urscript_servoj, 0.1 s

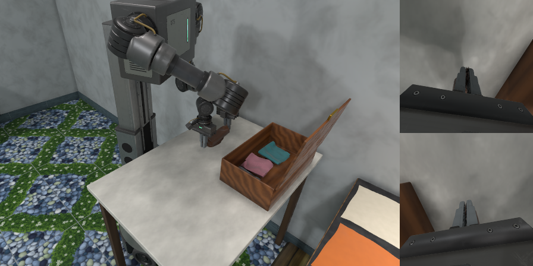R joints 65 -8 -121 106 -74 -32 137, 264 -19 72, 4 -4 -100, -94 33 -5, 4. L joints -10 10 -27 119 14 -100 -94, 330 176 72, 10 -2 -100, 94 -33 10, 6. Torso joints 916. Base. Camera 563 -957 822, -27 78 -57, 94 35 4
servoj([1.1294, -0.1480, -2.1184, 1.8514, -1.2970, -0.5641, 2.3965]) # right
rq_move(245) # right
servoj([-0.1699, 0.1689, -0.4674, 2.0692, 0.2370, -1.7515, -1.6428]) # left
rq_move(241) # left
set_torso([0.916])
set_base([0.000, 0.000, 0.0000])

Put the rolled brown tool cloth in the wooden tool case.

servoj([1.2021, -0.1911, -2.1423, 1.8859, -1.2999, -0.5103, 2.4713]) # right
rq_move(255) # right
servoj([-0.1485, 0.1851, -0.4792, 2.1133, 0.2287, -1.7794, -1.6175]) # left
rq_move(240) # left
set_base([0.000, 0.000, 0.0003])
